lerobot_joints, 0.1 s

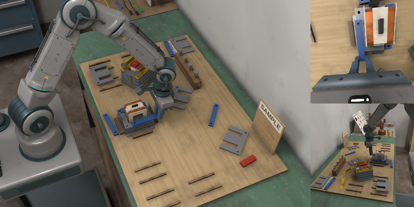R joints -17 31 -28 114 19 45 -22, 493 -43 66, -10 0 -99, 1 100 0, 18. Torso joints 457. Base. Camera 143 -849 1138, 25 61 -76, 92 -39 -1
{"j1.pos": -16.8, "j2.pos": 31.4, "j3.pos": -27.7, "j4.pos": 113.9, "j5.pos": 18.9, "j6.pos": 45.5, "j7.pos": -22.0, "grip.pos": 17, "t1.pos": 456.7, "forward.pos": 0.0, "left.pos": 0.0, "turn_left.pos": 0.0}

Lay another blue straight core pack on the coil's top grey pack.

{"j1.pos": -16.9, "j2.pos": 30.6, "j3.pos": -27.8, "j4.pos": 115.3, "j5.pos": 18.8, "j6.pos": 44.8, "j7.pos": -22.1, "grip.pos": 0, "t1.pos": 456.7, "forward.pos": 0.0, "left.pos": 0.0, "turn_left.pos": 0.0}
